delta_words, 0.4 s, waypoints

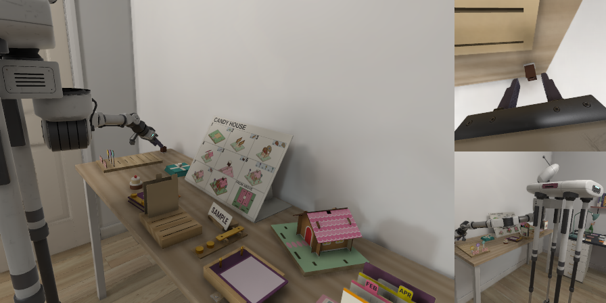R -382 425 1500, 45 72 54, -77 1 63, 45. Base. Camera 1301, 1 29 96, 100 -4 0

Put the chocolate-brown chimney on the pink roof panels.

R right 19 down 32 away 26 tipaway 0
